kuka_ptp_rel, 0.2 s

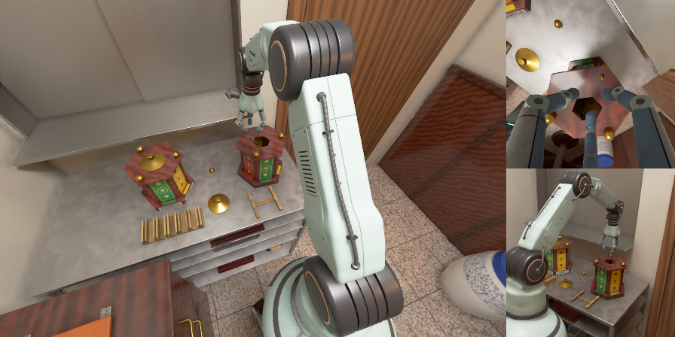R joints 18 35 78 4 62 68, 555 -175 240, 1 3 -100, 3 -100 -3, 39, tips 0 -28 147, 24 14 146, -24 14 146. Torso joints 310. Base. Head -34 51. Camera 32 168 756, 52 -35 -78, -56 -83 0

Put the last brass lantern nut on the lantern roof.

PTP_REL {A1 -3.54, A2 2.60, A3 -2.88, A4 -0.70, A5 0.65, A6 -10.08}
GRIP(40.0)
